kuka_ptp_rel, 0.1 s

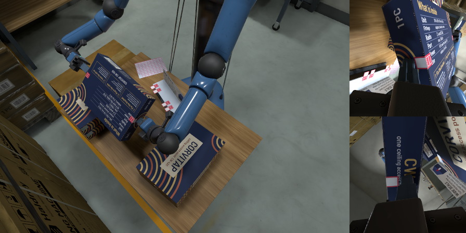R joints 33 30 42 73 -112 2, 527 -268 896, 11 98 -13, -45 -7 -89, 0. L joints 6 36 47 55 -103 -8, 586 89 896, -21 -83 -52, 3 -54 84, 0. Torso joints 695. Base. Camera 850 471 1694, -40 -31 -86, -59 80 -1

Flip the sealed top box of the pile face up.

R: PTP_REL {A1 0.01, A2 -0.66, A3 0.20, A4 2.34, A5 -0.13, A6 3.86}
L: PTP_REL {A1 0.56, A2 0.26, A3 -0.92, A4 1.15, A5 -1.31, A6 2.53}
